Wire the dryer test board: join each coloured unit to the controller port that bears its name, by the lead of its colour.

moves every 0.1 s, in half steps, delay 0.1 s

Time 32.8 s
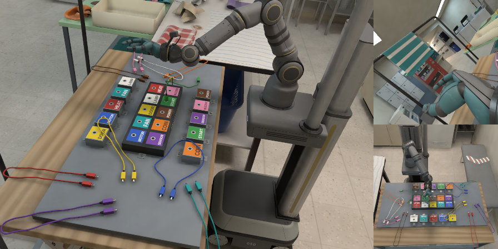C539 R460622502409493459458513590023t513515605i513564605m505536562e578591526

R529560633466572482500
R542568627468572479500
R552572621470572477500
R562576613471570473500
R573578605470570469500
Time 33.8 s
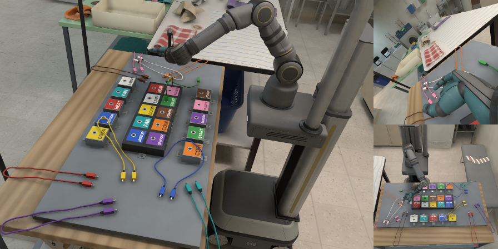C539 R483651550417527549556545569023t513515605i513564605m505536562e573594530

R615564529473562452500
R615558518473558450500
R617552510473558448500
R616544500475556448500
R612540493474554446500
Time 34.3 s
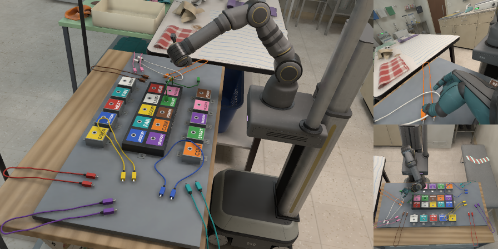C539 R507665557457559569590530531023t513515605i513564605m505536562e570597534

R598538491477546451500
R582538492479538459500
R556542496485526474500
R534542498
R516532499
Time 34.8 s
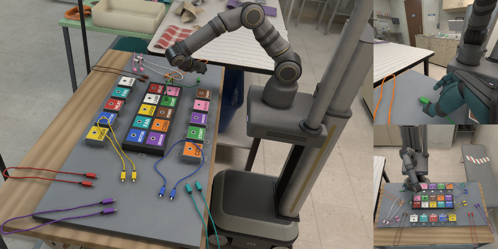C539 R528674555500576565600501499023t513515605i513564605m505536562e567600538

R506518501
hold
hold
hold
R499518518t500503500i500498500
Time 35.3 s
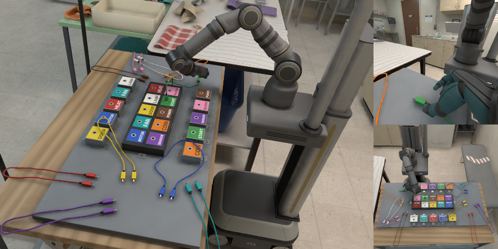C539 R530678555503577564600499496023t513515605i513564605m505536562e566602538

R500536533498498500500t500506500i500496500
R501548538i500496500
R502546532t500505500i500496500
R502534522t500504500i500496500
R502522512500500502500t500505500i500496500
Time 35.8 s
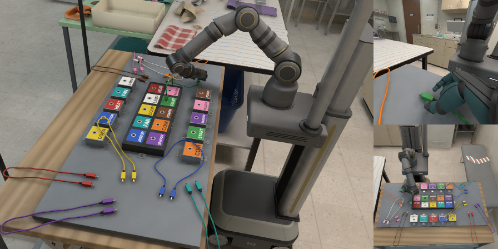C539 R530685560503577564600499497015t513521605i513560605m505536562e564604540

Rt500505500i500496500
R500504502t500504500i500496500
Rt500505500i500496500
Rt500506499i500496500
Rt500507499i500496500
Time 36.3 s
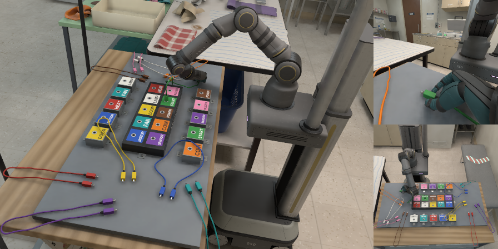C539 R530687561502577564600500497008t513525605i513554605m505536562e563605541

Rt499507499i500495500
Ri500495500
Rt499504499i500496499
R500484502498498500500t500513495i502487495m500500498
R501456506496496499500t502522490i504479490m500500497
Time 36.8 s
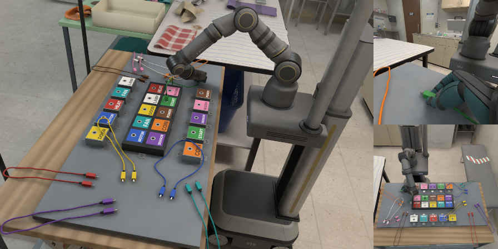C539 R530687561502577564600500497002t514529605i513551606m505536562e563605541

R504412513487486498500t502523490i504479490
R511372527473472499500t501515494i502486494m500500497
R517356538461458497500t501511496i502490496
R520360543450450493500m500500497
R518386544449448489500
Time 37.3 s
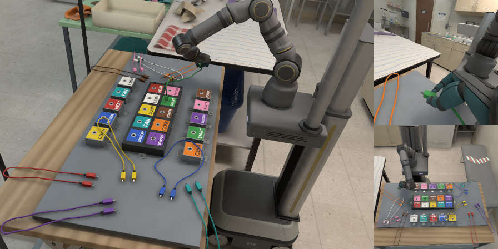C539 R531667565493586551599500513001t513530604i513550605m505537558e575594541

R513416540453450488500t501514495i502486495m500500497
R510446533463458488500t502516494i503484494
R506468525472468489500t502519492i503481492m500500498
R505482515482478491500t501511496i501488496m500500498
Ri499489496
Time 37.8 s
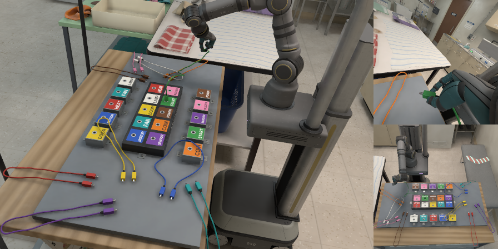C539 R533653571490597522591500542000t513530604i517550605m505537555e589585541

R501496504t503510497m500501498
Ri500489496
R498500502
hold
hold
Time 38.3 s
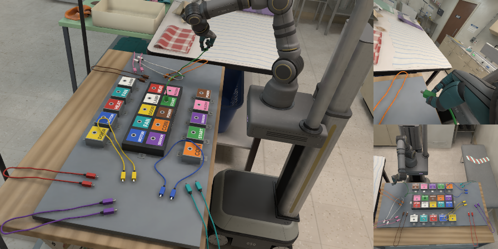C539 R534653572491598519589500545002t514530604i513550605m505538552e590585541

hold
hold
B500503500
B500509500
B500517500
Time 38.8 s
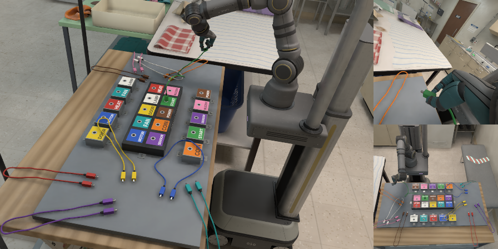C539 R534653571491598519589500545002t514530604i513550605m505538552e590585541

B500526500
B500535500
B500543500
B500549500
B499555501
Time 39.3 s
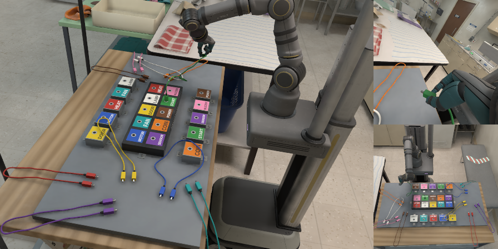C539 R531653555491598519589500545002t514530604i513550605m505538552e588585526

B499561501
B500566500
B500570500
B500572500
B500574501
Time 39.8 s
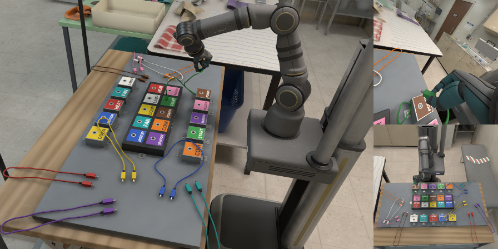C539 R526653522491598519589500545002t514530604i513550605m505538552e583585495

B500574501
B499574501
B499572500
B500570500
B500567500
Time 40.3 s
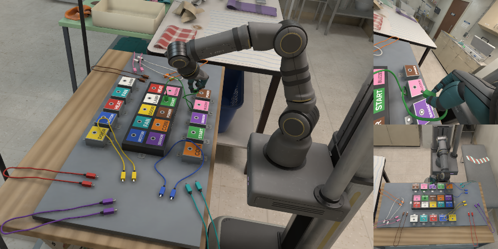C539 R520653483490598519589500545002t515530604i513550605m505538552e578585457

B500562501
Rt500511496 B500557501
B500551500
B500544500
B500536500
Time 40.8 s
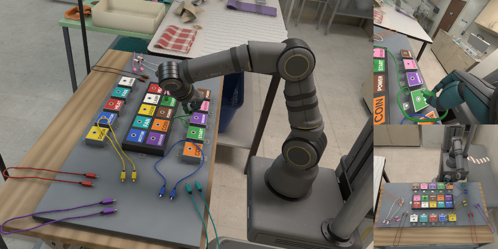C539 R516653453491598519589500545002t514530604i513550605m505538552e573585426

R501500504498500500500 B500528500
B500520500
B500511500
hold
hold
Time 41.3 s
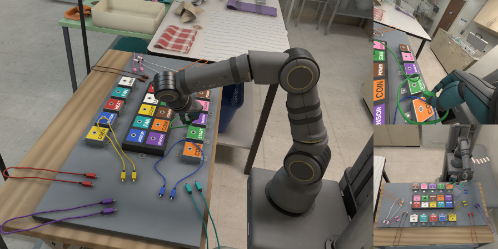C539 R514653442490598519589500545002t514530604i513550605m505538552e571585412

hold
hold
hold
hold
hold
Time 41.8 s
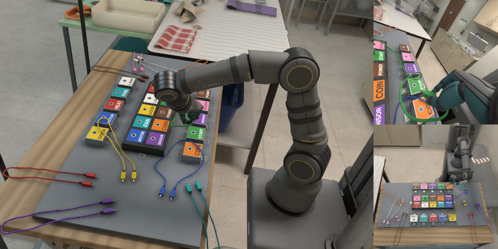C539 R514653443490598518589500545002t514530604i513550605m505538552e571585412

hold
R501496508491490495500
R503494518482480491500
R505494528471466483500
R508496535463456474500
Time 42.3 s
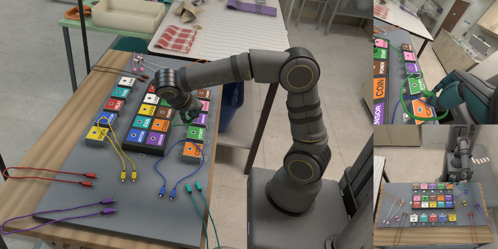C539 R514652444492599512586500551002t514530604i513550605m505538552e571585413

R507498537460448468500
R507500539461446464500
R505502540463444462500
R505502538466444457500
R504502536470444455500
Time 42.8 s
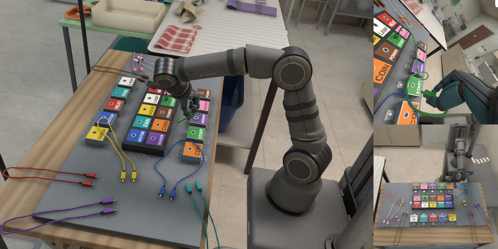C539 R517652450516598487563500578002t514530604i513550605m505538552e570587417

R504502534471444452500t499512496i502487495
R504502532475444452500t499511496i502489496
R504502532479444451500t500512496i502488495
R503504530485444448500
R503510528489444447500
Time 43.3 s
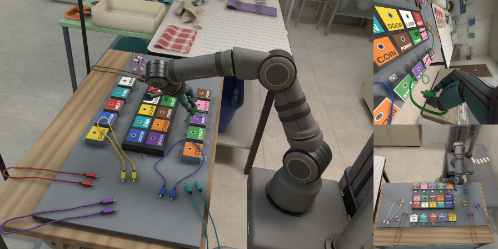C539 R519652457553583484528501596002t513530604i513550605m505538552e563592423

R504530526493446446500t501515494i503485494
R504552522497448450500t501511496i502489496
R503576516500464464500
R499590508
R498584502
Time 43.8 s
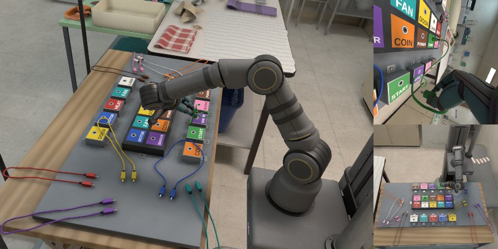C539 R520660462579561504495500600002t513530604i514550605m505538552e557596425

R500568500t501512496i502488496
R500542500500498500500t501515495i502486495
Rt500511496i501489496
hold
hold
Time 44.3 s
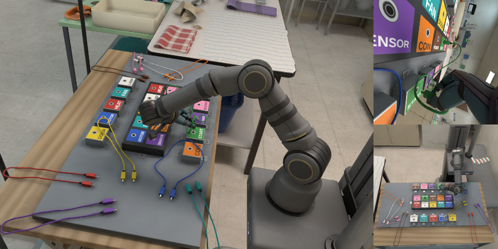C539 R520671462580559506493500600002t513530604i513550605m505538552e553601427

Rt501511496
hold
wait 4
R504500499499500506500
R506502499500500510500
R506508499
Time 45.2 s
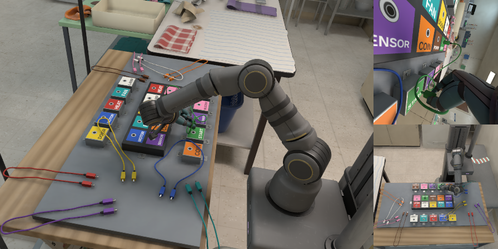C539 R520671462580560505493500600002t513530604i513550605m505538552e553601427

R502512500
R500512500
R500508500
R499504496
R498502490
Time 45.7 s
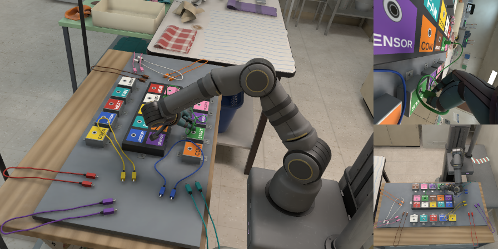C539 R521673462578563506493500600002t513530604i513550605m505538552e554600427

R495500485
R495500485
R496500489
hold
R501498506
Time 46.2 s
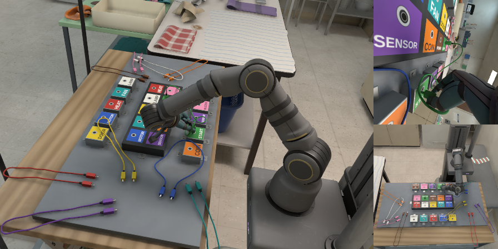C539 R520674460578563506493500600002t513530604i513550605m505538552e554600426

R504498513
R505498517
R505500515
hold
R501500506
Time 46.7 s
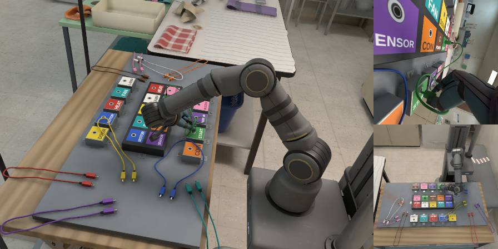C539 R521673462578563505493500600002t513530604i513550605m505538552e554600427

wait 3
R498498502
hold
hold
R500500502
R500504502
R500506502
